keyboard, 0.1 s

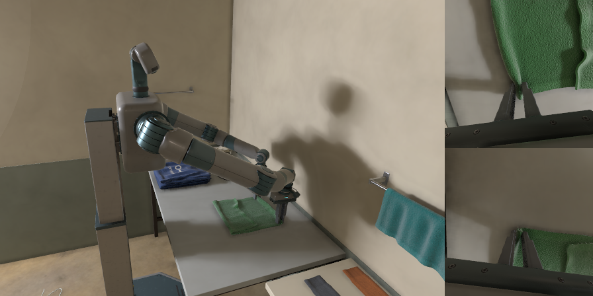R 314 885 1271, -5 100 -2, -93 -5 -36, 15. L 224 885 1509, -5 100 -2, -93 -5 -35, 17. Base. Camera 900, 1 36 93, 100 -2 0

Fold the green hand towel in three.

R> a1 r1 s1 x6 L> a2 x8
